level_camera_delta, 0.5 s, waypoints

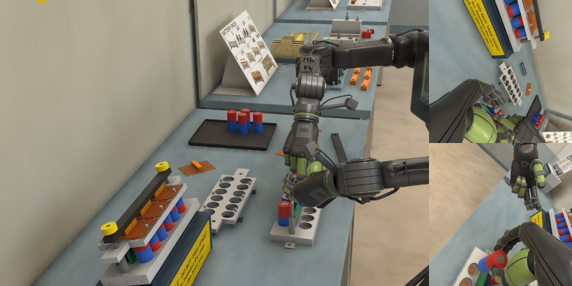R 194 671 1279, -1 100 0, -29 -1 -96, 24, tips 15 28 124, 23 66 125, 5 67 125, -10 43 56, -22 42 51. L 161 581 1156, -5 1 100, 63 -78 4, 46, tips 15 -16 124, 23 -77 125, 6 -77 125, -10 -41 65, -21 -39 59. Base. Camera 822, -2 40 91, 100 4 0

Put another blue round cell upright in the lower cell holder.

R500550498499500500485t502525491i498486496m500486494r500500500l500500500 L499497498502498499500t500500500i500500500m500500500r500500500l500500500 B500500500
